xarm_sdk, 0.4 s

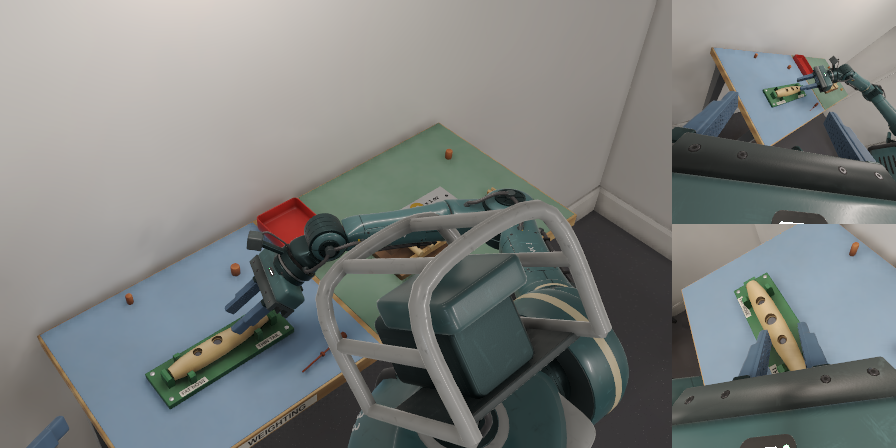R 507 0 67, 25 72 -65, 94 -33 0, 35. L 389 376 247, 54 -76 -38, -63 -65 41, 110. Base. Camera -238 386 1087, 56 -45 -70, -63 -78 0
right.set_servo_cartesian([507.5, 0.5, 67.1, -179.7, -49.7, 70.3])
right.set_gripper_position(273)
left.set_servo_cartesian([389.4, 376.0, 246.6, 132.3, -56.1, -1.8])
left.set_gripper_position(850)
base.move(0.0, 0.0, 0.0)

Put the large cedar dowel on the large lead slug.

right.set_servo_cartesian([555.1, -63.7, 73.2, -179.8, -49.9, 60.1])
right.set_gripper_position(312)
left.set_servo_cartesian([389.4, 375.9, 246.6, 132.3, -56.1, -1.8])
